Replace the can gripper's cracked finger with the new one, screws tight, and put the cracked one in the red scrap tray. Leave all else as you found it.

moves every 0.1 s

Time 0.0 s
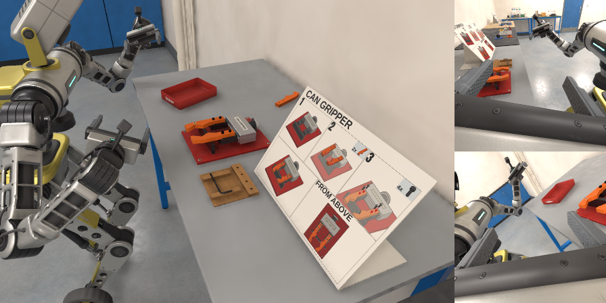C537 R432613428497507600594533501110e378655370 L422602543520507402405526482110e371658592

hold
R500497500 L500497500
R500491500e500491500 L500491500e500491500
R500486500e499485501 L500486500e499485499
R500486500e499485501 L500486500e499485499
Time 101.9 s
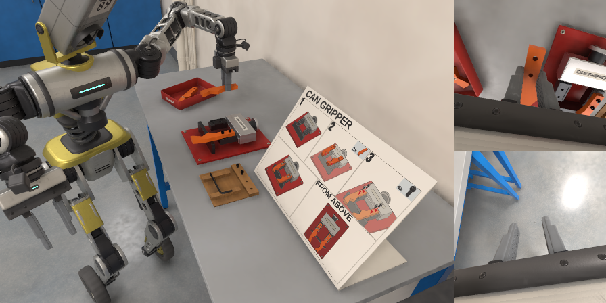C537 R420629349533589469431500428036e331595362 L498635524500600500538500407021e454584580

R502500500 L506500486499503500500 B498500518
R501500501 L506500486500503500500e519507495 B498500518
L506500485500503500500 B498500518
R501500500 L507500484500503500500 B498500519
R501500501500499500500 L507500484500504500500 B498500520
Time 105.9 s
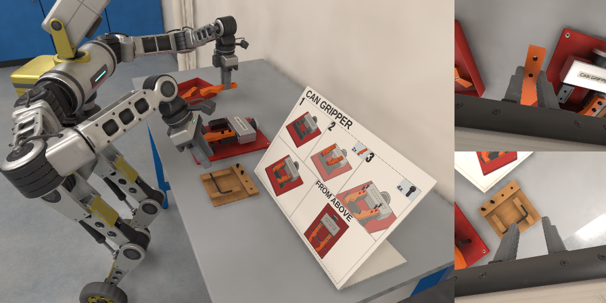C537 R488629409545589497494500400036e413595362 L498635526500600500540500408021e456609577

R499500499 L509500480500505499500 B498500522
L508500480500504500500 B498500521
R499500499500501500500 L508500480499504500500 B497500521
L508500481499504500500 B497500521
L507500482500504500500 B498500520
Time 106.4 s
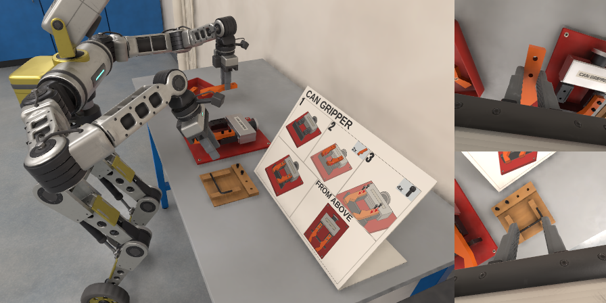C537 R492629419545589501502500400036e421596366 L498635526500600499540500408021e452608575

R500500499 L507500482500504500500 B498500520
R500500498 L508500483500504500500 B498500519
R499500498 L507499483500504500500 B498500518
L507499483500504499500 B498500517
R499500499 L507500483500504499500 B498500517
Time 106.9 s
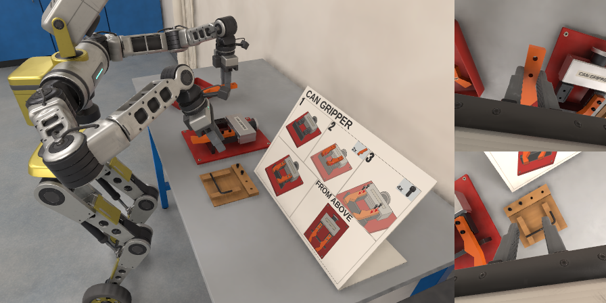C537 R495629426545589504509500400036e428596369 L498635526500600500540500408021e449606572

R499500499 L506500485500504500500 B498500517
R500500499500501500500 L506500486500503500500 B499500516
R500500498 L506500486500503500500 B499500515
R499500498 L506500485500503500500 B499500514
R499500498 L505500486500503500500 B498500513
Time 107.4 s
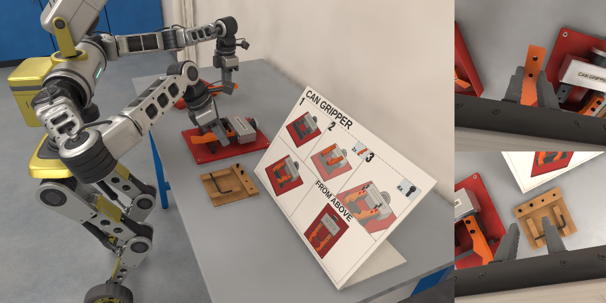C537 R498629434545589506514500401036e433596372 L498635525500600500539500408021e446604568

R499500498 L505499487500503500500 B498500513
L505500488500503500500 B499500512
R499500499 L505500489500503500500 B499500511
R500500499500501500500 L504500490 B499500510
R499500498 L504500490500502500500 B499500510
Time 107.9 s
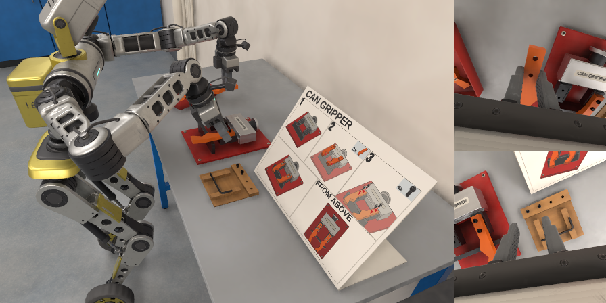C537 R499629438544589508518500402036e437596374 L499635524500600500538500408021e444603565

L504500491 B499500509
R500500498 L503500492500502500500 B499500508
R499500498 L503499492500502500500 B499500507
R499500498 L503499493500502500500 B499500506
R499500498500501500500 L502500493 B499500505
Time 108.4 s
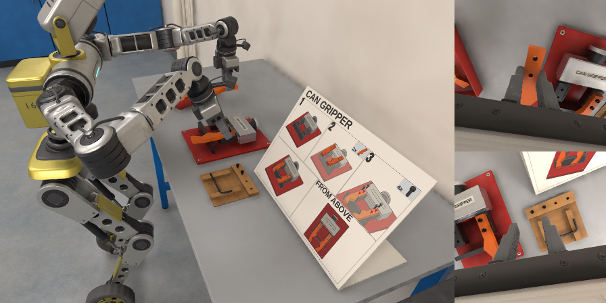C537 R499629441544589509521500402036e438596376 L499635524500600500538500407021e443602563

L502500494500501499500 B500500504
R500500498 L502500495 B500500504
R500500498 L502500496500501500500
R499500498 L501500497 B500500502
R499500498 L501500497500501500500
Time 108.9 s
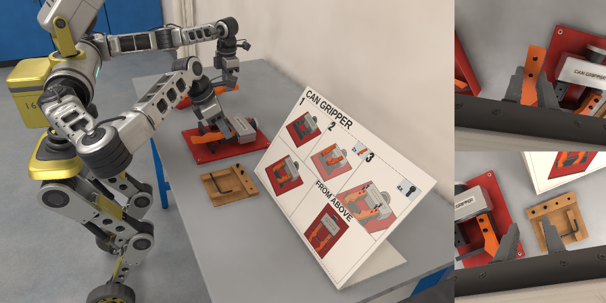C537 R499629442544589509521500402036e439596376 L499635523500600500537500407021e442601561

hold
R500500499500501500500 L500500499
R499500499
L500500499
hold
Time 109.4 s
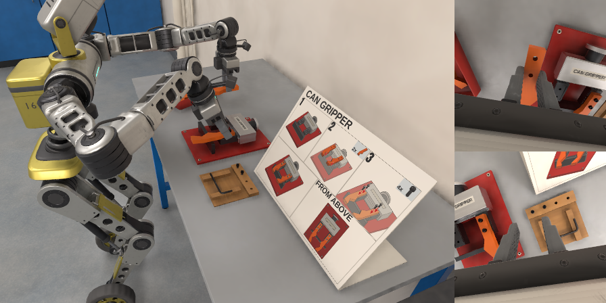C537 R499629441544589509520500402036e439596376 L499635522500600500537500407021e442601561

hold
L499500498
L494502486e500497498
L487504471e500491496
L482504459e502486489
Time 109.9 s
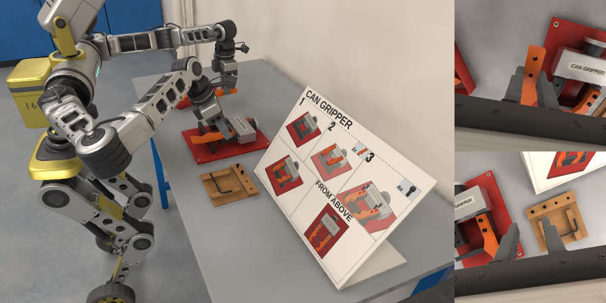C537 R499629441544589509520500402036e439596376 L497636516500600500537500407021e443600560

L480505453e502489484
L479508452500501501500e503497479
L479511454
L486517468
L493521484
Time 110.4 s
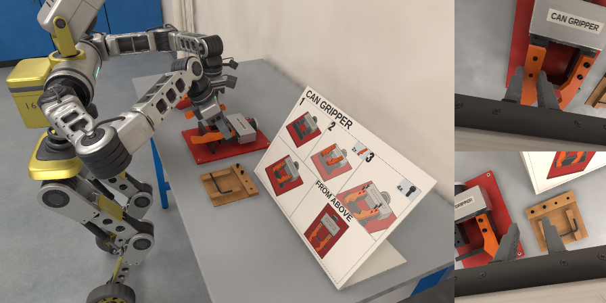C537 R499629441544589509520500402036e439596376 L487641493500600501536501407021e444599550

L498519496499500500500
L500513499
L500507501
hold
hold
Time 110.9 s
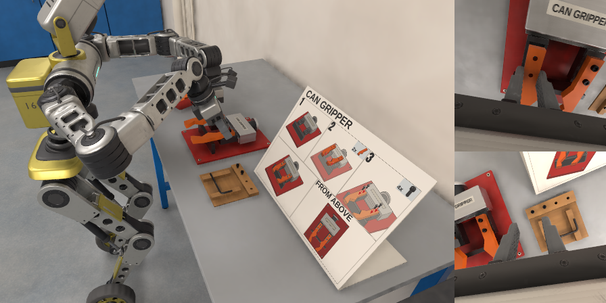C537 R499629441544589509520500402036e439596376 L486647492500600500536500407021e444602550

hold
L501504499496500498500
L501508498492500496500
L500507499493500497500
L500504499
